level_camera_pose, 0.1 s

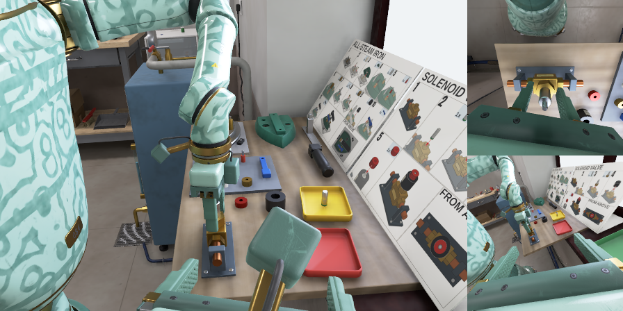R 10 229 218, 16 36 92, 98 4 -19, 110. L -52 388 537, -1 100 0, 18 1 98, 45. Camera 465, -2 45 90, 100 5 0
R503557305516536592598504481110 L487597384499600500518501598045

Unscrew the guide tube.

L487597384499600500564501577045
